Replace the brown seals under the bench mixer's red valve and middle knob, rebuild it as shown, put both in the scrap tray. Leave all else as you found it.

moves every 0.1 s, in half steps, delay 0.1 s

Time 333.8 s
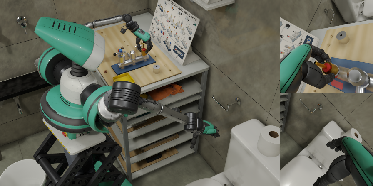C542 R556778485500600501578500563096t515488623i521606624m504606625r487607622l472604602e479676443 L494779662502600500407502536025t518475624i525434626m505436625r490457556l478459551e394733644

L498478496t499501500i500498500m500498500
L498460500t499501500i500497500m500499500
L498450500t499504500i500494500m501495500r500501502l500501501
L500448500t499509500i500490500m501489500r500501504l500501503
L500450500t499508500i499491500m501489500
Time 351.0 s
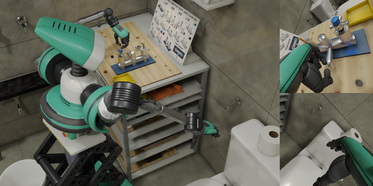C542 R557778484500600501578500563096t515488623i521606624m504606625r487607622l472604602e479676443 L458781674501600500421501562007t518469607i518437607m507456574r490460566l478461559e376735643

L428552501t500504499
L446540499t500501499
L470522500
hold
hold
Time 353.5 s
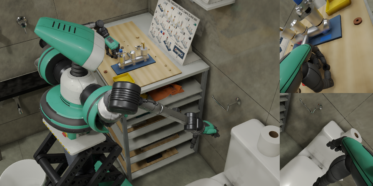C542 R556778484500600501578500563096t515488623i521606624m504606625r487607622l472604602e479676443 L443799674501600500421501562009t517470606i518436608m507456574r490460566l478461559e364738639

Lt500498500i500505500
Lt500501500i500501500
Lt501499498i501502498m500500499r500500499l501500499
Lt501496498i501504497m500500497r500500497l501500497
hold
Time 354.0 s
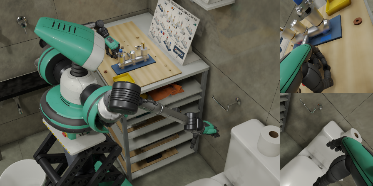C542 R556778484500600501578499563096t515488623i521606624m504606625r487607622l472604602e479676443 L443799674501600500421501562007t517470606i518440608m507456574r490460566l479461559e364738639

Lt500495499i501505498m500500497r500500497l501500497
L500498498i501506498m500500497r500500497
L500492498m500500497r500500497l500500498
L502482500m500500497r500500497l500500498
L510462497m500500497r500500497l500500498
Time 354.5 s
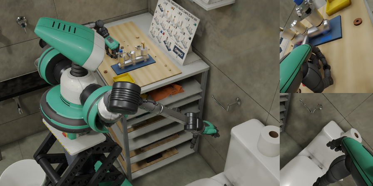C542 R556778484500600501578500563096t515488623i521606624m504606625r487607622l472604602e479676443 L443799674501600500421501562005t518468606i519440608m507456569r490460561l479461555e364738639

L524446494
L545436489m500500497r500499498l500499498e527484510
L563436484
L573434483
L575436481m500499498r499499499l500499499
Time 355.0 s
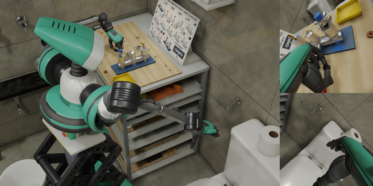C542 R556778484500600501578499563096t515488623i521606624m504606625r487607622l472604602e479676443 L452785672501600500421501562005t518468606i518440608m507456565r491460557l479460552e369735641

L575438481
L575440481
L577442483r500498499l500499500
L581446481
L585456479e578476499
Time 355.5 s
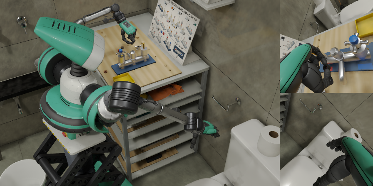C542 R556778484500600501578499563096t515488623i521606624m504606625r487607622l472604602e479676443 L473768667501600500421501562005t518468606i518440608m507455563r490458556l478459551e385732644

L585468481e578476493
L567492484
L545516489
L522520495
L506510500
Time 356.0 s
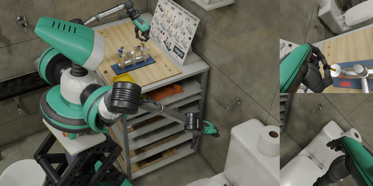C542 R557778484500600501578500563096t515488623i521606624m504606625r487607622l472604602e479676443 L493763662501600500421501562005t518468606i518440608m507455563r490457556l478458551e403729642

L500502500
hold
hold
hold
hold
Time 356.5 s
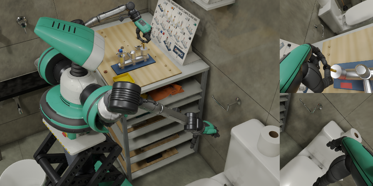C542 R556778484500600501578499563096t515488623i521606624m504606625r487607622l472604602e479676443 L494764662501600500421501562005t518468606i518440608m507455563r490457556l478458551e404729642

L500504502
L502510502
L502512500
L502510500
L500510500
L500510498
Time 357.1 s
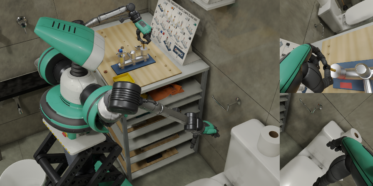C542 R556778484500600501578500563096t515488623i521606624m504606625r487607622l472604602e479676443 L494767662501600500421501562005t518468606i518440608m507455563r490457556l478458551e404730642

L500512500
L500512500
L500510500
L500510500
L500510500
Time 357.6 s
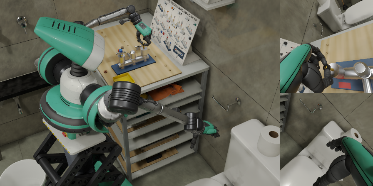C542 R556778484500600501578500563096t515488623i521606624m504606625r487607622l472604602e479676443 L494770662501600500421501562005t518468606i518440608m507455563r490457556l478458551e404732642

L500512500
L500512500
L500512500
L500510500
L500510498
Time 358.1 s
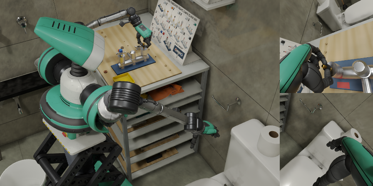C542 R556778484500600501578500563096t515488623i521606624m504606625r487607622l472604602e479676443 L494773662501600500421501562005t518468606i518440608m507455563r490457556l478458551e404733642

L500510500
L500510500
L500508500
hold
hold
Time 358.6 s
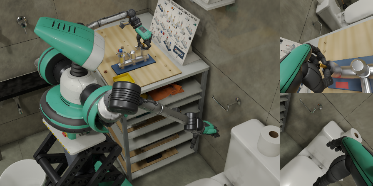C542 R556778484500600501578499563096t515488623i521606624m504606625r487607622l472604602e479676443 L494776662501600500421501562005t518468606i518440608m507455563r490457556l478458551e404734642

Lt499497499
Lt499499500i500503499
Lt500501500i500499500
L500496498
L500480500t500502500i500498500
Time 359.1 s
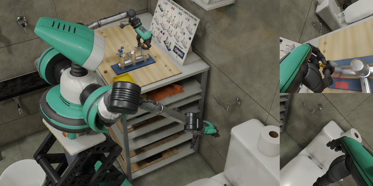C542 R556778484500600501578499563096t515488623i521606624m504606625r487607622l472604602e479676443 L494776662501600500421501562006t518468607i518440609m507455563r490457556l478458551e404734642

L500462500t500503500i500498500
L500454498t500505500i500495500m500500501
L498452502500498500500t499508500i499491499m500501505r500501502l500500503e502474500
L495458516500490500500t499505500m500502507r500502506l501502505
L490466535500480500500m500501507r500501504l501502506
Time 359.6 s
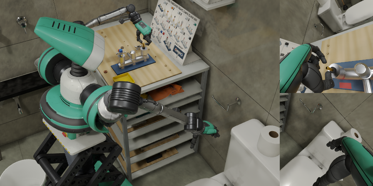C542 R556778484500600501578499563096t515488623i521606624m504606625r487607622l472604602e479676443 L494767662501600500421501561015t518475607i518433608m507456565r490457556l478458552e404730642

L485488549500472500500m500500506r500503504
L484514557500466500500r500502503
L484542561500464500500r500501503l500500502
L484560561500464500500m500500501
L484568561500464500500r500500502l500501501
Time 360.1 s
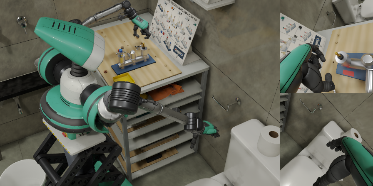C542 R556778484500600501578499563096t515488623i521606624m504606625r487607622l472604602e479676443 L490767676501600500408501538020t517477607i517429608m507457573r490461563l479460558e400730643

L484570561500464500500r500500502
L486568559500464500500r500499501e494516500
L485564555500466500500r500499501
L489550545502472500500
L492538531502480500500
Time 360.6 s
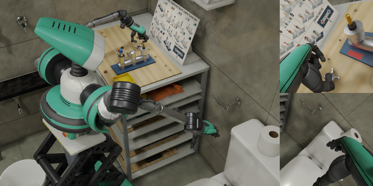C542 R556778484500600501578499563096t515488623i521606624m504606625r487607622l472604602e479676443 L486786692501600499400501505019t517477607i517429608m507457574r490460566l478461559e398736643

L495520516
hold
hold
hold
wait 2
L500502500500488500500
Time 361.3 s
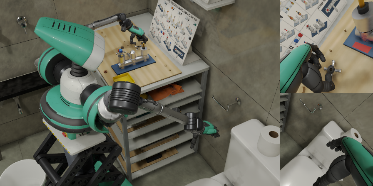C542 R556778484500600501578499563096t515488623i521606624m504606625r487607622l472604602e479676443 L485791696501600500400501496019t517477607i517429608m507457574r490460566l478461559e399738643

L498506500500476498500
L496518498500476498500
L496530498500480500500
L498534500
L500528500500496500500
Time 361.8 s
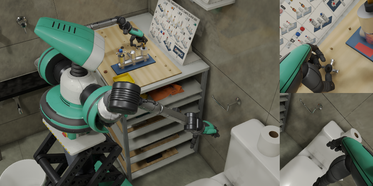C542 R556778484500600501578499563096t515488623i521606624m504606625r487607622l472604602e479676443 L484795696501600500402501480019t517477607i517429608m507457574r490460566l478461559e394738643

L502516500
hold
hold
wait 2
Lt500497500i500503500
Lt500495500i500505500
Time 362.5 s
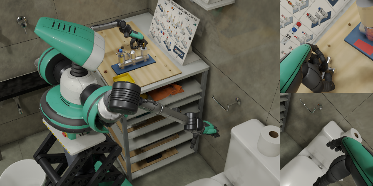C542 R556778484500600501578499563096t515488623i521606624m504606625r487607622l472604602e479676443 L485799696501600500402501478019t517477607i517429608m507457574r490460566l478461559e394740643

Li500505500
Li500505500
Li501505500
Lt500502500i500501500
Lt500499498i500502498m500500499r500500499
